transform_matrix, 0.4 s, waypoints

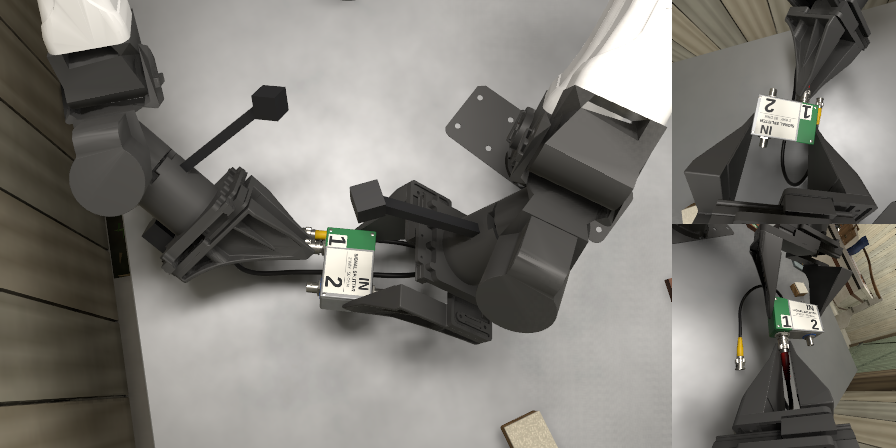R 289 171 77, 0 91 -41, 51 35 78, 13. L 276 227 89, 54 -36 -76, -79 -52 -32, 69. Camera 367 274 776, -16 -13 -98, -62 79 0
right matrix: -0.858 0.514 -0.001 0.289 0.212 0.355 0.911 0.171 0.468 0.781 -0.413 0.077; gripper: 0.013
left matrix: 0.275 -0.793 0.543 0.276 -0.774 -0.517 -0.364 0.227 0.570 -0.321 -0.756 0.089; gripper: 0.069

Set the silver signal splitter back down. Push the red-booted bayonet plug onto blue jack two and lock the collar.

right matrix: -0.943 0.324 0.072 0.289 0.156 0.241 0.958 0.171 0.293 0.915 -0.278 0.077; gripper: 0.003
left matrix: 0.273 -0.793 0.544 0.276 -0.773 -0.518 -0.367 0.226 0.573 -0.321 -0.754 0.089; gripper: 0.059
